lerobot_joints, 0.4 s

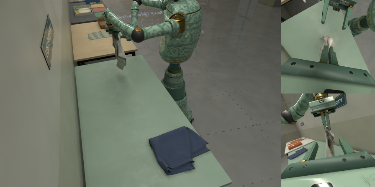R joints 107 11 -146 107 -45 -75 -173, 453 71 1167, 38 92 11, 92 -38 -1, 69. L joints 90 37 -72 84 145 -120 -21, 493 160 1205, -13 -32 -94, -93 36 1, 5. Torso joints 449. Base. Camera 218 1580 1791, 6 -78 -63, -100 -5 -3
{"right_j1.pos": 106.5, "right_j2.pos": 11.0, "right_j3.pos": -146.2, "right_j4.pos": 107.4, "right_j5.pos": -45.3, "right_j6.pos": -75.2, "right_j7.pos": -172.8, "right_grip.pos": 63, "left_j1.pos": 89.9, "left_j2.pos": 36.6, "left_j3.pos": -72.2, "left_j4.pos": 83.5, "left_j5.pos": 144.8, "left_j6.pos": -119.6, "left_j7.pos": -20.9, "left_grip.pos": 4, "t1.pos": 449.4, "forward.pos": 0.0, "left.pos": 0.0, "turn_left.pos": 0.0}

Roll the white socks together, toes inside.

{"right_j1.pos": 105.0, "right_j2.pos": 6.4, "right_j3.pos": -143.5, "right_j4.pos": 101.4, "right_j5.pos": -43.4, "right_j6.pos": -72.2, "right_j7.pos": -172.5, "right_grip.pos": 71, "left_j1.pos": 89.9, "left_j2.pos": 36.6, "left_j3.pos": -72.2, "left_j4.pos": 83.5, "left_j5.pos": 144.8, "left_j6.pos": -119.6, "left_j7.pos": -21.0, "left_grip.pos": 0, "t1.pos": 449.4, "forward.pos": 0.2, "left.pos": -0.1, "turn_left.pos": 0.0}
